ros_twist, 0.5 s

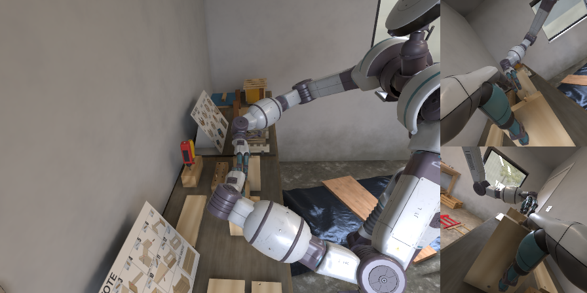R 616 -80 946, -1 47 -88, 0 88 47, 119, tips 22 -14 152, 30 128 154, 6 130 155. L 621 140 1014, 0 -47 -88, 1 88 -47, 119, tips 21 14 152, 30 -130 154, 6 -131 155. Base. Camera 531 980 1704, 15 -86 -49, -99 -12 -9

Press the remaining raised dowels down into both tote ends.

right_twist: {linear: {x: -0.001, y: 0.001, z: -0.006}, angular: {x: 0.00, y: 0.00, z: 0.00}}
right_gripper: {position: 0.119}
right_thumb: {thumb_x: 0.000, thumb_y: 0.000, thumb_z: 0.000}
right_index: {index_x: 0.000, index_y: 0.000, index_z: 0.000}
right_middle: {middle_x: 0.000, middle_y: 0.000, middle_z: 0.000}
left_twist: {linear: {x: 0.000, y: 0.000, z: 0.000}, angular: {x: 0.00, y: 0.00, z: 0.00}}
left_gripper: {position: 0.119}
left_thumb: {thumb_x: 0.000, thumb_y: 0.000, thumb_z: 0.000}
left_index: {index_x: 0.000, index_y: 0.000, index_z: 0.000}
left_middle: {middle_x: 0.000, middle_y: 0.000, middle_z: 0.000}
cmd_vel: {linear: {x: 0.000, y: 0.000}, angular: {z: 0.000}}
